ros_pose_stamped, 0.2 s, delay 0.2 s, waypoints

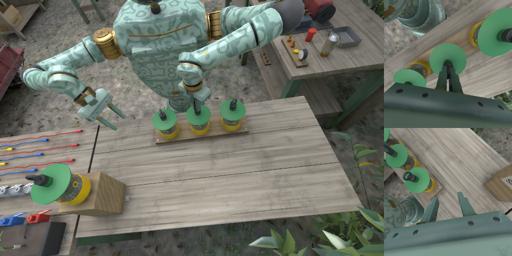R 432 -201 1059, 23 41 -88, 87 -50 0, 46. L 376 101 1006, 0 0 -100, 68 73 0, 7. Base. Camera 814 117 1581, -51 -7 -86, 8 99 -12
right_pose: {position: {x: 0.4319, y: -0.2009, z: 1.0587}, orientation: {x: -0.840, y: -0.485, z: -0.209, w: 0.123}}
right_gripper: {position: 0.0457}
left_pose: {position: {x: 0.3764, y: 0.1015, z: 1.0061}, orientation: {x: 0.367, y: 0.930, z: 0.000, w: 0.002}}
left_gripper: {position: 0.0067}
base: {forward: 0.0000, left: 0.0000, turn_left: 0.000}

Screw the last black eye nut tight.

right_pose: {position: {x: 0.4317, y: -0.2010, z: 1.0580}, orientation: {x: -0.840, y: -0.485, z: -0.209, w: 0.124}}
left_pose: {position: {x: 0.3763, y: 0.1016, z: 1.0061}, orientation: {x: 0.716, y: 0.698, z: -0.001, w: 0.000}}
left_gripper: {position: 0.0053}
base: {forward: -0.0001, left: -0.0002, turn_left: 0.000}
